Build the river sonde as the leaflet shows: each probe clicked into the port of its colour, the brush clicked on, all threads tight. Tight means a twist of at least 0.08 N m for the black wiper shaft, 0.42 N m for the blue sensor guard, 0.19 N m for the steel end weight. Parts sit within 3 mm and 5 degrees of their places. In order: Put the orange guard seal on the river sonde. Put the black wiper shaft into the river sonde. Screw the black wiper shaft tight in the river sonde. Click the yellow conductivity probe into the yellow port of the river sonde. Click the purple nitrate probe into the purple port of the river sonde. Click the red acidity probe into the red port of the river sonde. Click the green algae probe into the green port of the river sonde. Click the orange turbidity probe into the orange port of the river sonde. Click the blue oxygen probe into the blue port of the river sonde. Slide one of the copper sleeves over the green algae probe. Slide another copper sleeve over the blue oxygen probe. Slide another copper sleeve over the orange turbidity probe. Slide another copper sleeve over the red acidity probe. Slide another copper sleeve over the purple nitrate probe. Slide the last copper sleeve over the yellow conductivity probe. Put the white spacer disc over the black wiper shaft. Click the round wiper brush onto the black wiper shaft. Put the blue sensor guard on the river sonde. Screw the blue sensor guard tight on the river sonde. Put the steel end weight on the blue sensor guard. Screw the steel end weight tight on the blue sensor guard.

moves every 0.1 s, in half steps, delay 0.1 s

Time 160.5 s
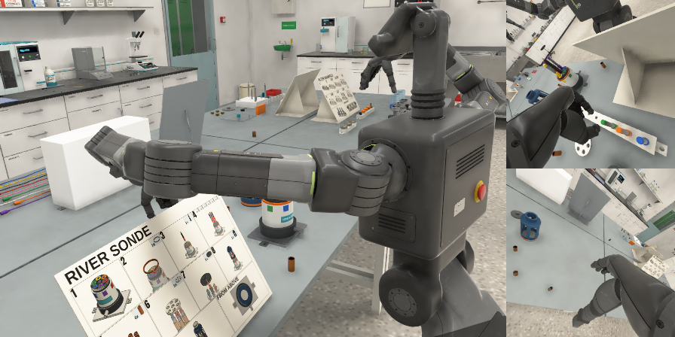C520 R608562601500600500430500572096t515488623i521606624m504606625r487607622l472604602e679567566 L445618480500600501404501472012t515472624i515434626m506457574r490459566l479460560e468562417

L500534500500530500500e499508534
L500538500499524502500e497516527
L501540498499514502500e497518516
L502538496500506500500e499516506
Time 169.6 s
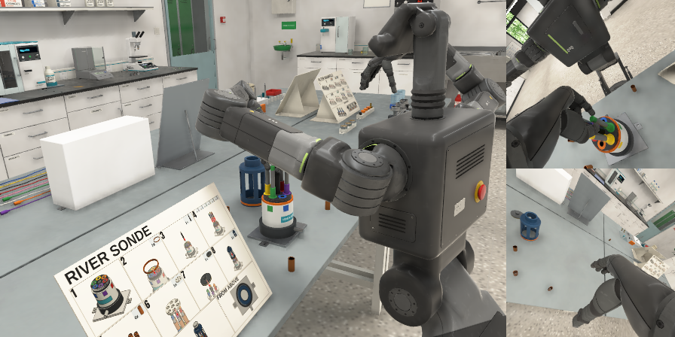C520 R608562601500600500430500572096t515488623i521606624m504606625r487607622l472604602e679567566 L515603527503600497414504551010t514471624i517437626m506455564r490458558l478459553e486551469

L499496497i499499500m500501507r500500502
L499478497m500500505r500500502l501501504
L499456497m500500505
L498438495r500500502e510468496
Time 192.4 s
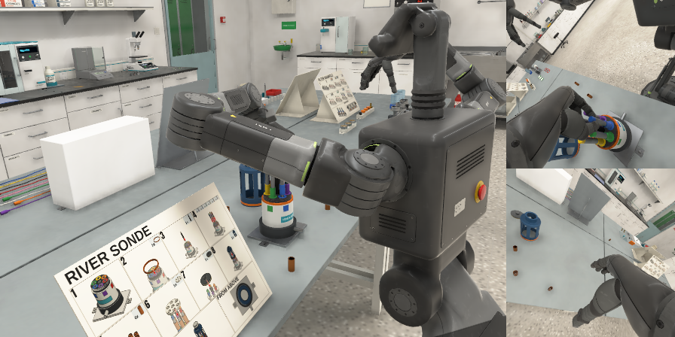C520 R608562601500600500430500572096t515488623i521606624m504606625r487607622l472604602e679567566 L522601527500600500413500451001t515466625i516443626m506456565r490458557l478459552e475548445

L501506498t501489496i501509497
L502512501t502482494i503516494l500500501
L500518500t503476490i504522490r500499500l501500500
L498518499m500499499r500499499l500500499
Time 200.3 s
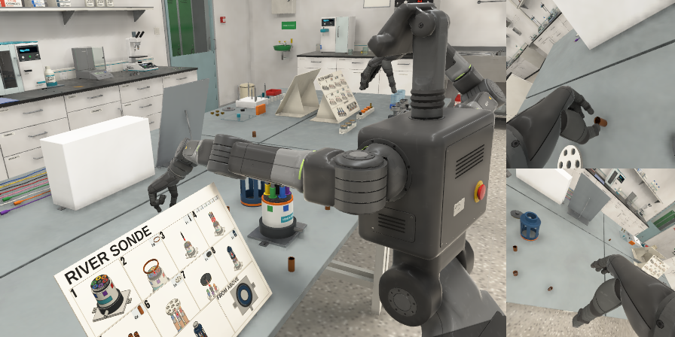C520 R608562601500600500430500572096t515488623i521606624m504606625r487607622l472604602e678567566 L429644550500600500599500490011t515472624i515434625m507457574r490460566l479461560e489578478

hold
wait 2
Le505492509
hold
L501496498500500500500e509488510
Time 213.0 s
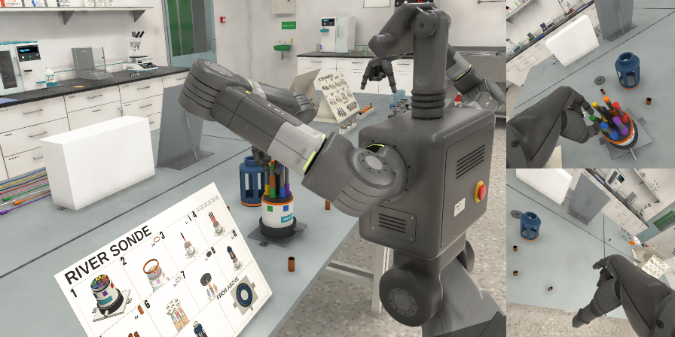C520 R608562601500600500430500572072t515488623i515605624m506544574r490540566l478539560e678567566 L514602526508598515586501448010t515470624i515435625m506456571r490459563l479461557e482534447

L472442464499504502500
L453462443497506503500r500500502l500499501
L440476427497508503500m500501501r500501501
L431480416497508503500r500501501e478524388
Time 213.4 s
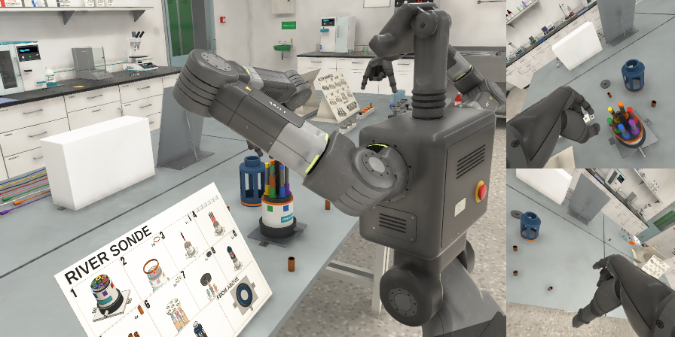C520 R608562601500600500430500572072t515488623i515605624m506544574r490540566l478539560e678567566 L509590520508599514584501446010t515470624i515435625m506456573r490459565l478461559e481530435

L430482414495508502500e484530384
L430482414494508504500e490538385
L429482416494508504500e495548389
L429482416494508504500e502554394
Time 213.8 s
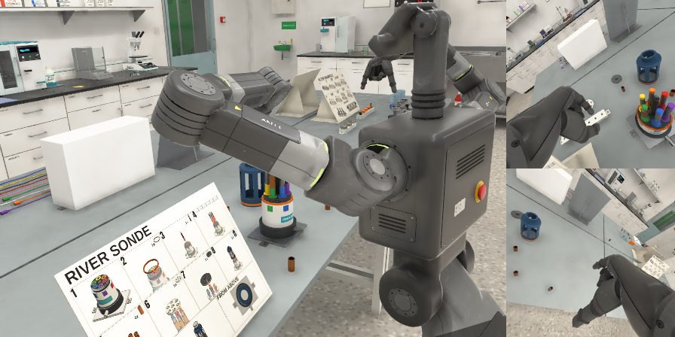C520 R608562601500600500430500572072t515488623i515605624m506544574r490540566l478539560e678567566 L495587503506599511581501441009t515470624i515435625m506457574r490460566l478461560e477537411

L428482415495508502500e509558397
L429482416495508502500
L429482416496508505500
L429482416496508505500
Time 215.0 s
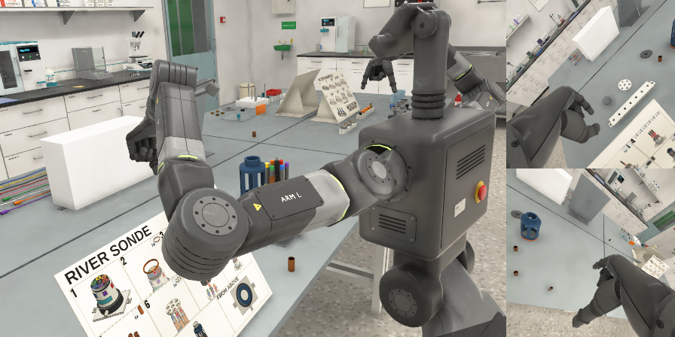C520 R608562601500600500430500572072t515488623i515605624m506544574r490540566l478539560e678567566 L453576452501600501570500429009t515470624i515435625m506457574r490460566l478461560e487569370

L488496488497502501500
L492498492
L495498496
hold
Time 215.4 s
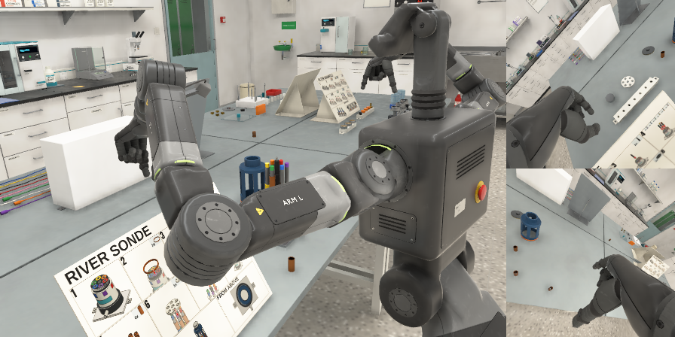C520 R608562601500600500430500572072t515488623i515605624m506544574r490540566l478539560e678567566 L450576448500600500569500428009t515470624i515435625m506457574r490460566l478461560e487570369

hold
hold
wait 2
L500500504
hold
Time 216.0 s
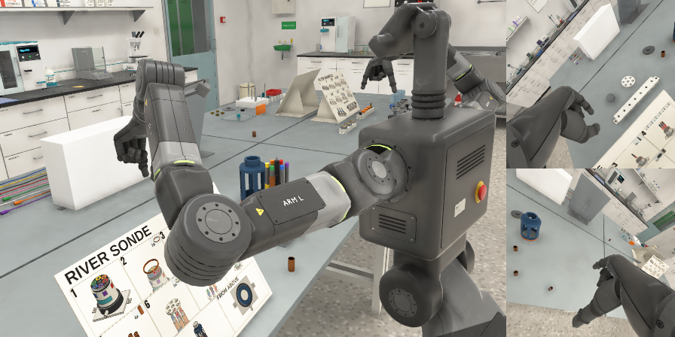C520 R608562601500600500430500572072t515488623i515605624m506544574r490540566l478539560e678567566 L449575448500600500569500428009t515470624i515435625m506457574r490460566l478461560e487570369

L500500504
L499500502
hold
hold
hold
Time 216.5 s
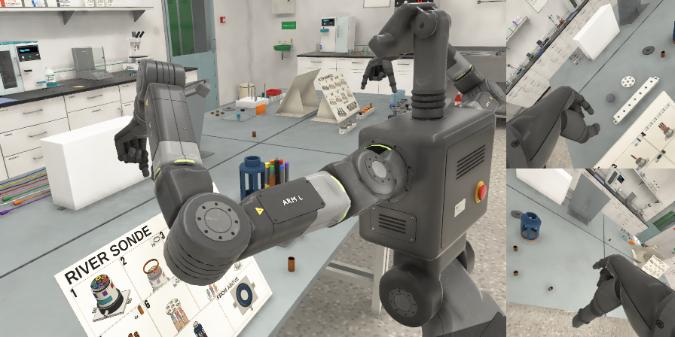C520 R608562601500600500430500572072t515488623i515605624m506544574r490540566l478539560e678567566 L450576449500600500569500428009t515470624i515435625m506457574r490460566l478461560e487570369

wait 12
R497500501
R490500498497498501500
R476500490494496504500
R461500484490494509500
R446500475486494512500
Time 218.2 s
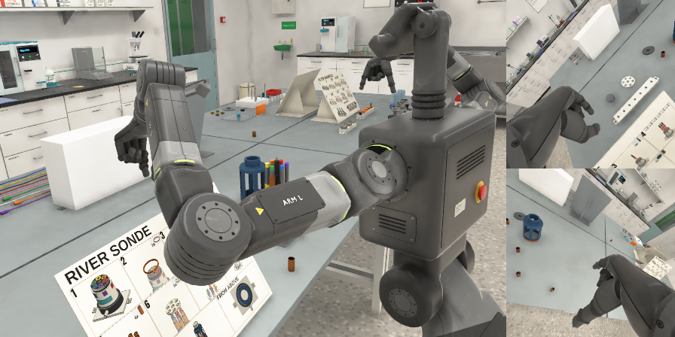C520 R606562600499600498429501571072t515488623i515605624m506544574r490540566l478539560e677567566 L450576449500600500569500428009t515470624i515435625m506457574r490460566l478461560e487570369

R432498465481492514500
R420498453476488516500e472488514
R410498440471488518500e469486517
R403494426462488519500e462482519
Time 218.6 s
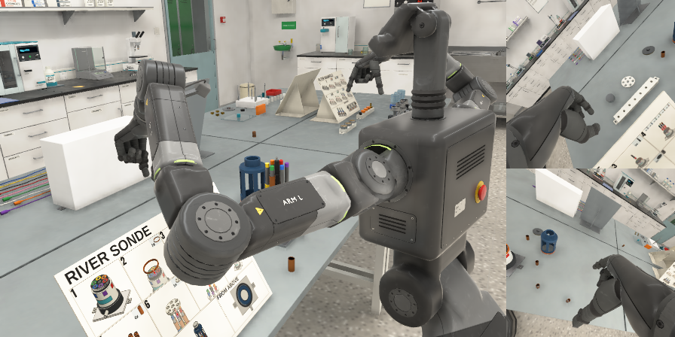C520 R592562592490598485425503566072t515488623i515605624m506544574r490540566l478539560e672565570 L449576449500600500569500428009t515470624i515435625m506457574r490460566l478461560e487570369

R398492413454488517500e454482522
R396486402448488515500e449482522
R397482389441490512500e441476521
R399476379432492506500e438474519
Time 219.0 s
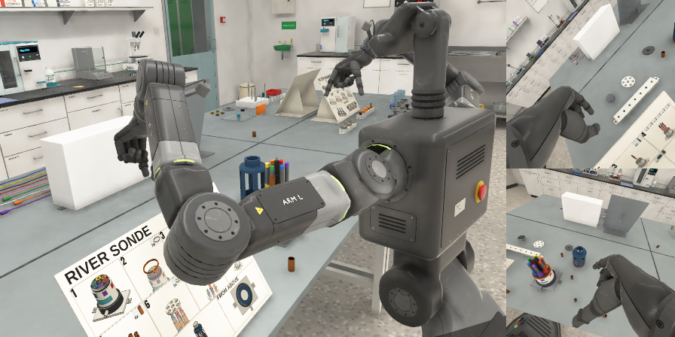C520 R571560573482587455419513557072t515488623i515605624m506544574r490540566l478539560e663562574 L449576449500600500569500428009t515470624i515435625m506457574r490460566l478461560e487570369

R403470370425496498500e432470517
R411466367419498492500e429470513
R414462364413502480500e424472511
R417458369409506470500e419470507
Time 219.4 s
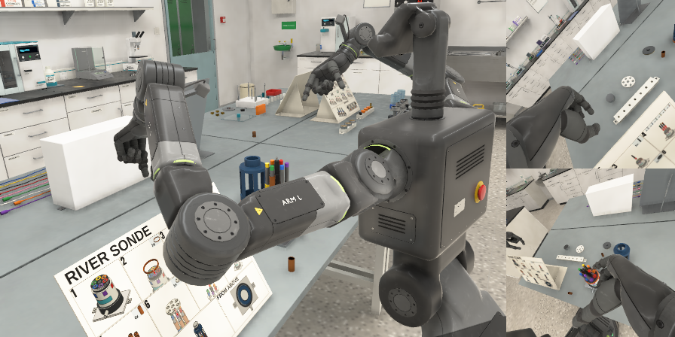C520 R551554545484554417417539541072t515488623i515605624m506544574r490540566l478539560e649556578 L449576449500600500569500428009t515470624i515435625m506457574r490460566l478461560e487570369

R416458375407510458500e415466501
R415460383407514448500e415462494
R415464394409518438500e415466490
R413462404407522432500e417472486
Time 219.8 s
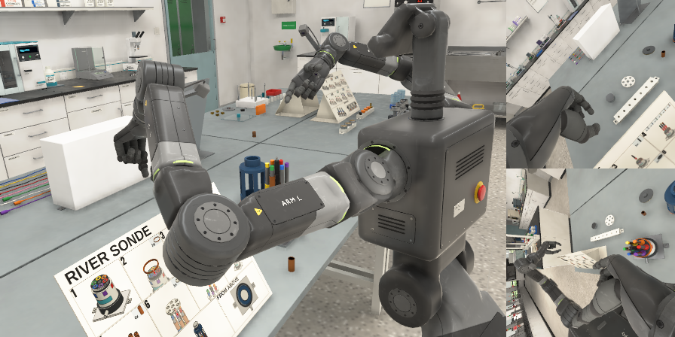C520 R533543518485497401436576507072t515488623i515605624m506544574r490540566l478539560e632549578 L449576449500600500569500428009t515470624i515435625m506457574r490460566l478461560e487570369

R413458418404526429500e424480485
R419448431400528429500e430490486
R425444446396528428500
R436452462397526426500
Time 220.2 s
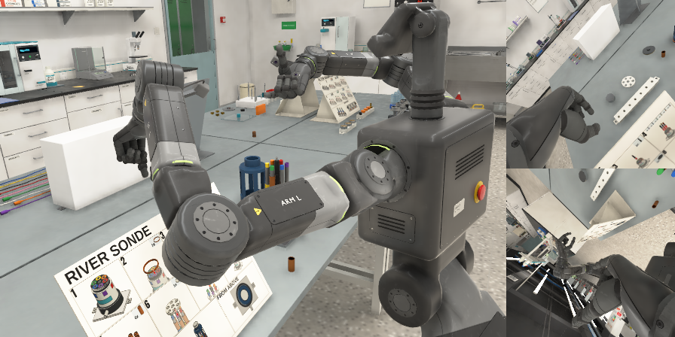C520 R513532501456449426476586456072t515488623i515605624m506544574r490540566l478539560e615544575 L449576448500600500569500428009t515470624i515435625m506457574r490460566l478461560e487570369

R445468470399524420500
R452490475403522415500
R460514476407520413500
R469534476412518410500
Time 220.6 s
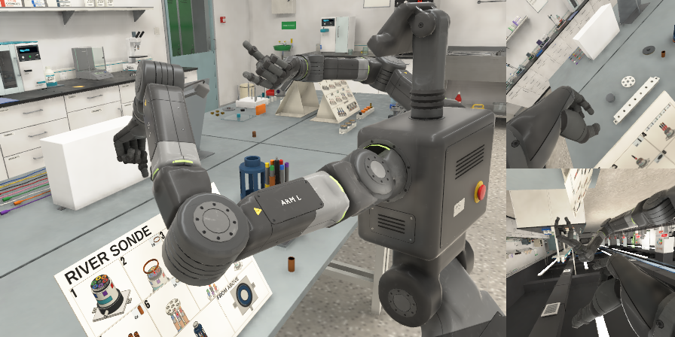C520 R499526496416451476501542409072t515488623i515605624m506544574r490540566l478539560e604547573 L449576449500600500569500428009t515470624i515435625m506457574r490460566l478461560e487570369

R481546479423520411500e458514486
R491550481431522412500
R498552484438524415500
R507550488445526420500e471490481
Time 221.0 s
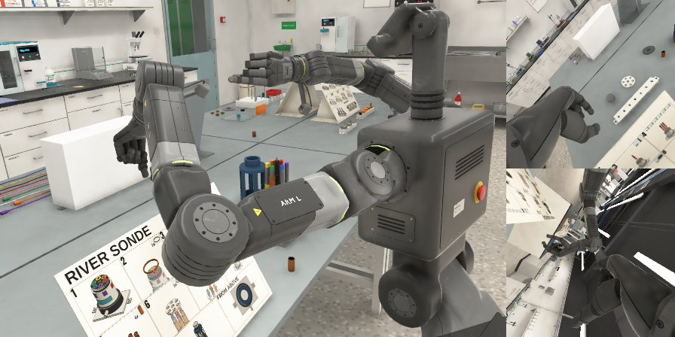C520 R493537492400508504495485401072t515488623i515605624m506544574r490540566l478539560e595549570 L449576449500600500569500428009t515470624i515435625m506457574r490460566l478461560e487570369

R518548488450528422500e472488479
R528544486457530427500e471486477
R536542483462530430500e474484478
R545540482469528435500e475484476
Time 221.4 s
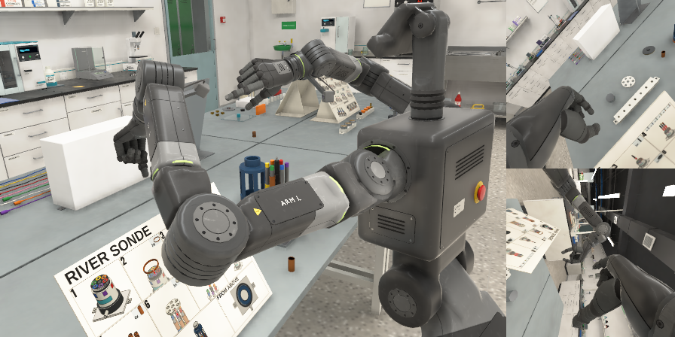C520 R497550489422562508461462416072t515488623i515605624m506544574r490540566l478539560e589547566 L449576449500600500569500428009t515470624i515435625m506457574r490460566l478461560e487570369

R550536480474526439500e480486481
R553530483479526443500e482486481
R553524483483524449500e482488481
R552520485486520455500e486488483
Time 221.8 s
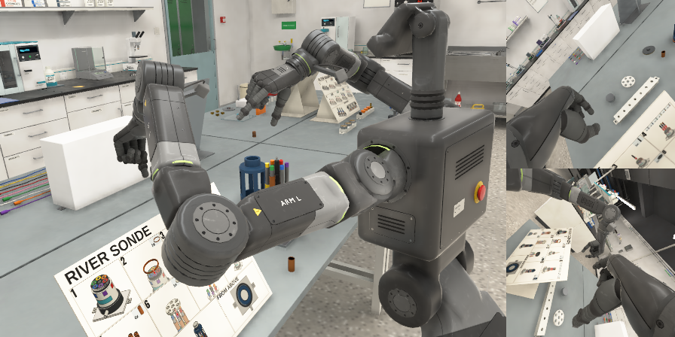C520 R507559485458591505431471434072t515488623i515605624m506544574r490540566l478539560e585545562 L449576448500600500569500428009t515470624i515435625m506457574r490460566l478461560e487570369

R549516488490518461500e487492486
R543512492493516465500e487492486
R538508492495514470500e487492486
R531504494499510478500e488492486
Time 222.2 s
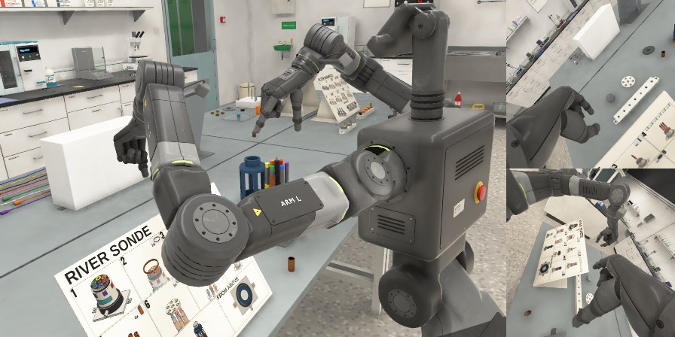C520 R518563482486599501416489446072t515488623i515605624m506544574r490540566l478539560e583543560 L449576448500600500569500428009t515470624i515435625m506457574r490460566l478461560e487570369

R525502498500508485500
R518502499500504489500
hold
R504500502499500497500
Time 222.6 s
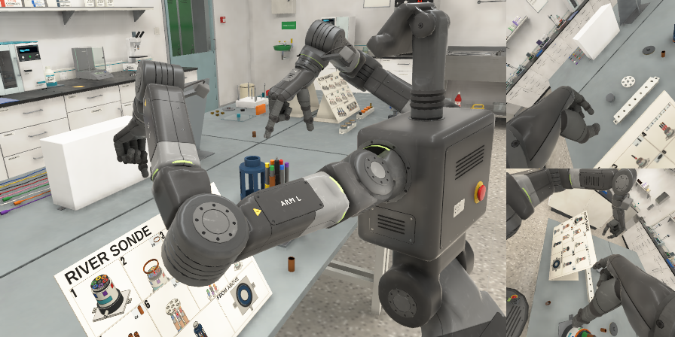C520 R524564481499600500413499451072t515488623i515605624m506544574r490540566l478539560e582542558 L449576448500600500569500428009t515470624i515435625m506457574r490460566l478461560e487570369

hold
hold
R502498501
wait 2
R505498504
hold
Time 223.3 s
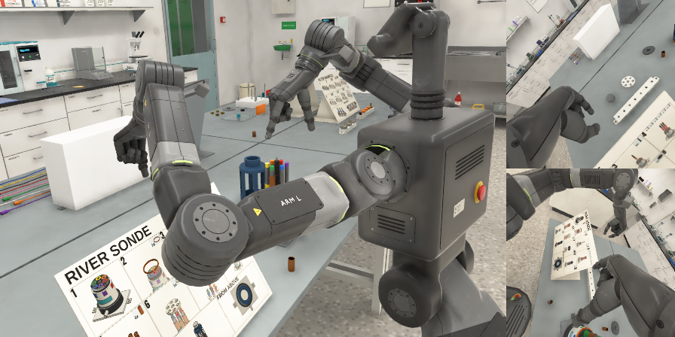C520 R524564481500600500413500451072t515488623i515605624m506544574r490540566l478539560e582542558 L449576448500600500569500428009t515470624i515435625m506457574r490460566l478461560e487570369

hold
hold
hold
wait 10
R504514502t500505502i500489502
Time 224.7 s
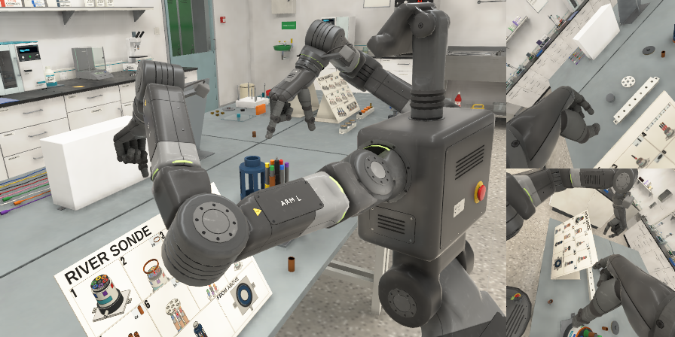C520 R524564481500600500413500451072t515488623i515605624m506544574r490540566l478539560e582542559 L449576448500600500569500428009t515470624i515435625m506457574r490460566l478461560e487570369

R502534501t500510502i500484502
R501564503t500511501i500484501
R501586503t500512500i500489500
R501604503t500510500i500489500
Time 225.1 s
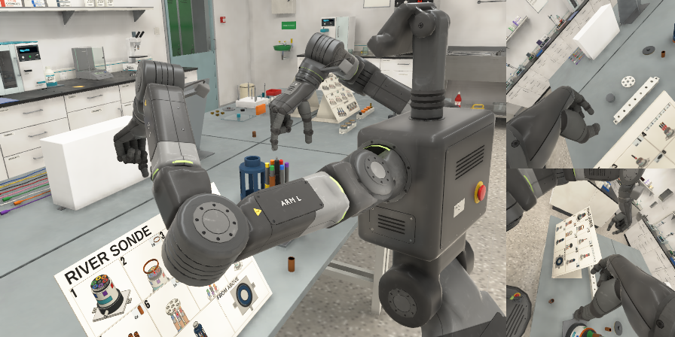C520 R524574481500600500413500451053t515498625i515589626m506544574r490540566l478539560e582546560 L449576448500600500569500428009t515470624i515435625m506457574r490460566l478461560e487570369

R502612501t500511500i500488500
R504614502t500511500i500489500
R504614502t500510500i500488500
R502616501t500509500i500494500e496562509
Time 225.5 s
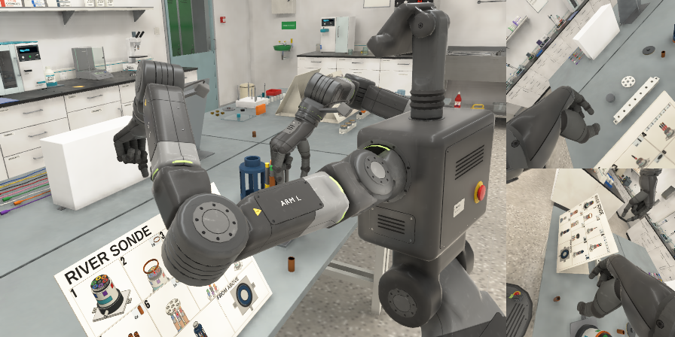C520 R524597482501600500413501451033t515512625i515575626m506544574r490540566l478539560e581558564 L449576449500600500569500428009t515470624i515435625m506457574r490460566l478461560e487570369

R502616501t500509500i500495500
R502614501t500510500
R502614501t500504499i500491498r500500499l500500499
R502612501t500501500i500499500r499500500
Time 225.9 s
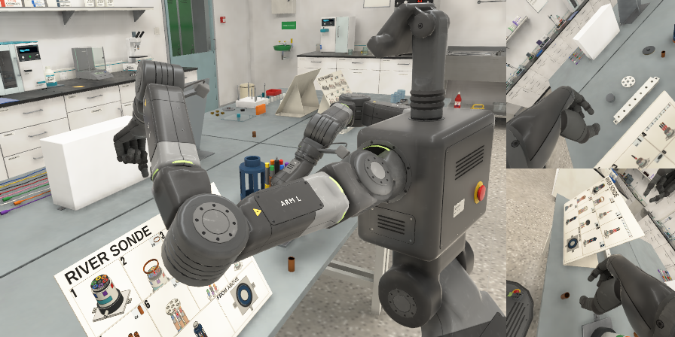C520 R524621482501600500413501451019t515523625i515569626m506544574r490540566l478539560e580572565 L449576448500600500569500428009t515470624i515435625m506457574r490460566l478461560e487570369

R501606503501502503500t500502500r500500501
R502586501r500500501l501500500e504556495
R502560501e502536494
R502530501
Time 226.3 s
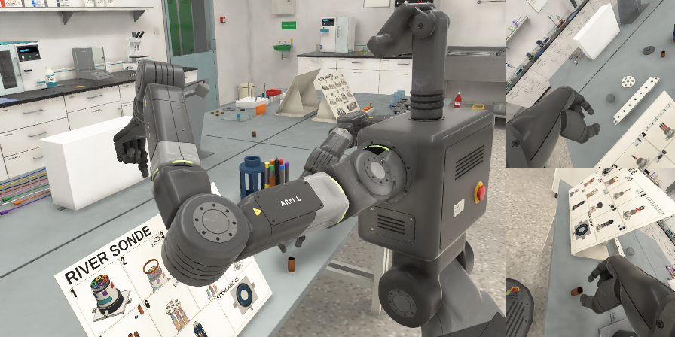C520 R524642482500600500412500452016t515525625i515568626m506544574r490540566l479539559e581587565 L449576449500600500569500428009t515470624i515435625m506457574r490460566l478461560e487570369

hold
R502500501
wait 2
R502508501500498500500
R503520499
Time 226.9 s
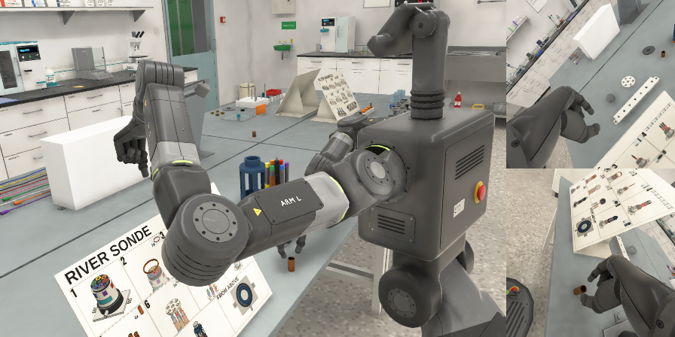C520 R524645482500600500412500452016t515525625i515568626m506544574r490540566l479539559e581590564 L449576449500600500569500428009t515470624i515435625m506457574r490460566l478461560e487570369

R503526499
R502522501
hold
R501502503
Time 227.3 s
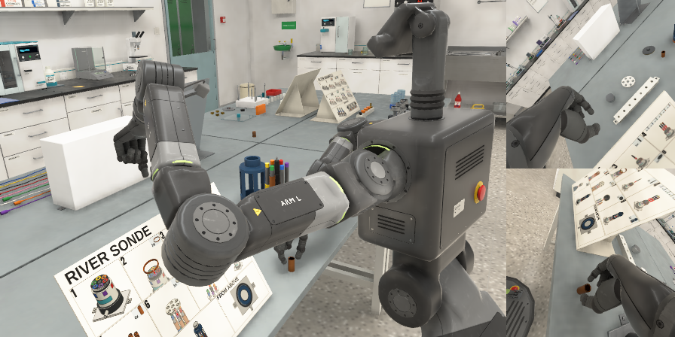C520 R524649481500600500413500451016t515525625i515568626m506544574r490540566l479539559e582593564 L449576448500600500569500428009t515470624i515435625m506457574r490460566l478461560e487570369

R502500501
R502500501498500499500
hold
hold
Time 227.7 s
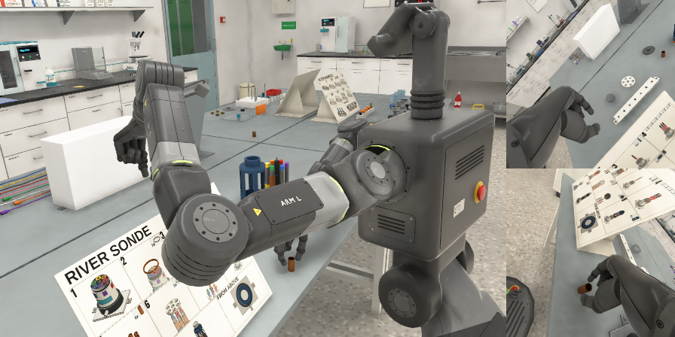C520 R524650481500600500413500451016t515525625i515568626m506544574r490540566l479539559e582593564 L449576448500600500569500428009t515470624i515435625m506457574r490460566l478461560e487570369

Rt500504500i500496500
R503498499t500506500i500494500
Ri500494500
Rt499505500i500494500
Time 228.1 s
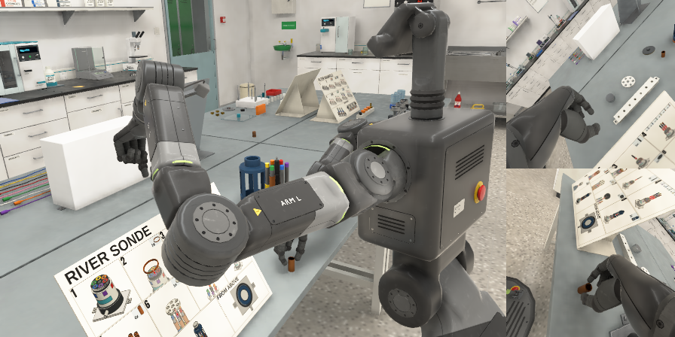C520 R524650481500600500413500451011t515528625i516565626m506544574r490540566l479539559e582593564 L449576449500600500569500428009t515470624i515435625m506457574r490460566l478461560e487570369

Rt499505500i500494500
Rt500505500i501493500
R502498501t501504498i501495498r500500499
Rt501508497i501492497m500500497r500500497l500501498
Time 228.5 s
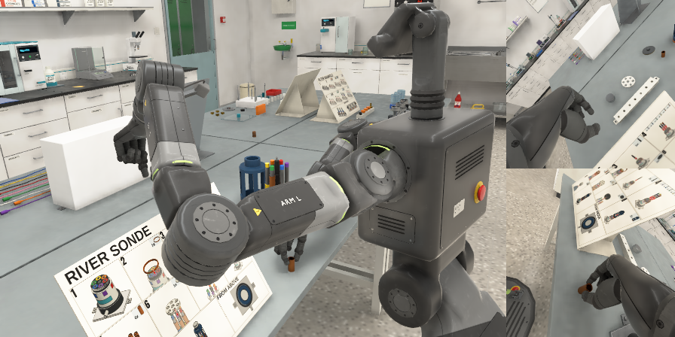C520 R524650481500600500413500451005t515532625i515560627m506544574r490540566l479539559e582593564 L449576448500600500569500428009t515470624i515435625m506457574r490460566l478461560e487570369

Rl501500497
Rt501510498i501491498m500500497r500500497
Rm500500497r500500497l500500498
Rm500500497r500500497l500500498
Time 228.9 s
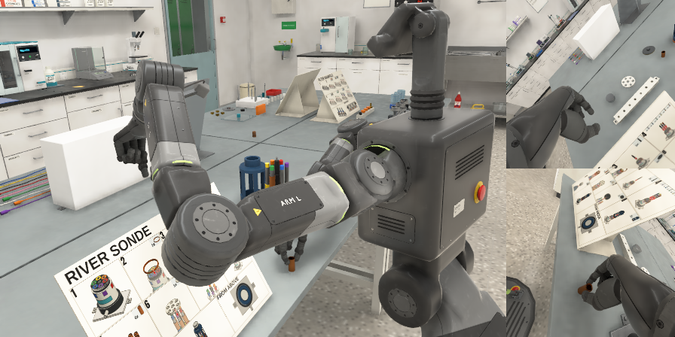C520 R524650481500600500413500451005t515532624i516560626m506544571r490540563l479539557e582593564 L449576449500600500569500428009t515470624i515435625m506457574r490460566l478461560e487570369

hold
Rm500500497r500500497l501501498
hold
hold
R502496501m500500497r500501499l500501499
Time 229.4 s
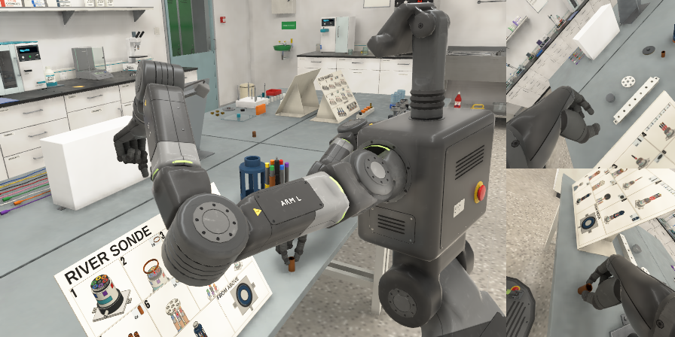C520 R524650481500600500413500451005t515532625i515559626m506544567r490540559l479540554e582593564 L449576448500600500569500428009t515470624i515435625m506457574r490460566l478461560e487570369

R502484501
R502470501
R502464501r499501499
R502466501
